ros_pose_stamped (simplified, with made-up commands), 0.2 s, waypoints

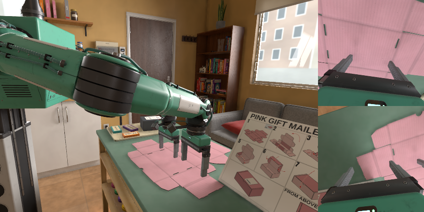R 652 -198 94, -2 -1 -100, -35 94 0, 110. L 593 46 34, 0 0 -100, -48 88 0, 110. Base. Camera 476 -792 436, 8 98 -21, 100 -8 1
right_pose: {position: {x: 0.6522, y: -0.1983, z: 0.0935}, orientation: {x: 0.177, y: -0.984, z: 0.004, w: 0.012}}
right_gripper: {position: 0.1100}
left_pose: {position: {x: 0.5934, y: 0.0463, z: 0.0342}, orientation: {x: 0.248, y: -0.969, z: 0.000, w: 0.000}}
left_gripper: {position: 0.1100}
base: {forward: 0.0000, left: 0.0000, turn_left: 0.000}

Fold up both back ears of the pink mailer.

right_pose: {position: {x: 0.6522, y: -0.1983, z: 0.0936}, orientation: {x: 0.177, y: -0.984, z: 0.004, w: 0.012}}
left_pose: {position: {x: 0.5934, y: 0.0468, z: 0.0082}, orientation: {x: 0.248, y: -0.969, z: 0.000, w: -0.001}}
